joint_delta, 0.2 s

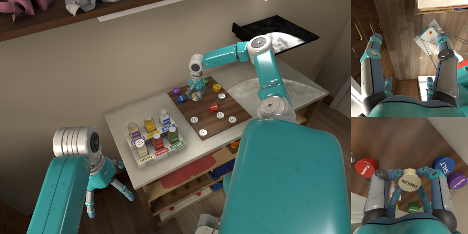R joints 60 93 -78 89 -80 67 -122, 410 -570 822, 0 -1 -100, 65 -76 0, 39, tips 0 -25 122, 26 0 123, 0 28 122, -27 0 122. L joints 111 50 -76 93 -65 97 -22, 445 126 1088, 0 0 -100, 0 -100 0, 126, tips 0 73 123, 73 0 123, 0 -73 123, -73 0 123. Torso joints 383. Base. Camera 153 285 1659, 28 -60 -75, -93 -36 -5

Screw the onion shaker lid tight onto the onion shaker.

R560513490532508545476485t500521490i469500483m500470484r529500484 L499500500501499499500500 B500500500
